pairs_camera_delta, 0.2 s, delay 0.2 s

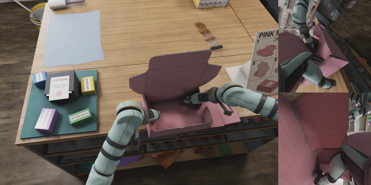R 237 28 865, -7 -1 100, -99 12 -7, 30, tips 13 10 91, 13 69 91, 5 37 63. L 33 114 763, -17 37 91, -90 33 -30, 52, tips 13 -7 105, 18 -72 106, 4 -71 105. Base. Camera 1606, 1 -54 -84

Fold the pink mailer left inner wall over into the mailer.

R: position x=+1 y=+4 z=+8 rotation rx=-0.1 ry=+0.4 rz=-0.7 grip=-1 thumb thumb_x=+0 thumb_y=+0 thumb_z=+0 index index_x=+2 index_y=-1 index_z=+1 middle middle_x=+0 middle_y=+1 middle_z=+0 | L: position x=-10 y=-25 z=+26 rotation rx=+1.7 ry=+6.0 rz=+8.7 grip=-1 thumb thumb_x=+0 thumb_y=+0 thumb_z=+0 index index_x=+0 index_y=+0 index_z=+0 middle middle_x=+0 middle_y=+2 middle_z=+0 | base forward=+0 left=+0 turn_left=+0.0
